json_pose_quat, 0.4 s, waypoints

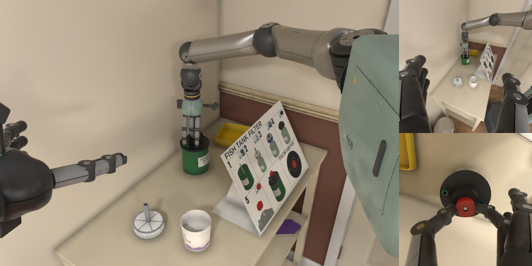R 469 -658 993, 0 0 -100, 8 100 0, 27, tips 0 -23 144, 23 78 145, 0 21 146, -23 77 145. L 580 86 1435, -15 -95 -29, -98 18 -7, 126, tips 0 76 145, 23 -74 147, 0 -74 147, -23 -74 147. Base. Camera 364 466 1713, 6 -84 -54, -100 -5 -3
{"right": {"position": [0.469, -0.658, 0.993], "rotation": [0.000, -0.041, -0.999, 0.000], "gripper": 0.027, "thumb": [0.000, -0.023, 0.144], "index": [0.023, 0.078, 0.145], "middle": [0.000, 0.021, 0.146], "ring": [-0.023, 0.077, 0.145]}, "left": {"position": [0.580, 0.086, 1.435], "rotation": [0.438, 0.498, -0.629, 0.405], "gripper": 0.126, "thumb": [0.000, 0.076, 0.145], "index": [0.023, -0.074, 0.147], "middle": [0.000, -0.074, 0.147], "ring": [-0.023, -0.074, 0.147]}, "base": [0.000, 0.000, 0.000]}

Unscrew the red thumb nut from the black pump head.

{"right": {"position": [0.467, -0.658, 0.992], "rotation": [0.004, 0.393, -0.920, -0.001], "gripper": 0.012, "thumb": [0.000, -0.003, 0.136], "middle": [0.000, -0.009, 0.132]}, "left": {"position": [0.580, 0.085, 1.435]}, "base": [0.000, 0.000, -0.001]}
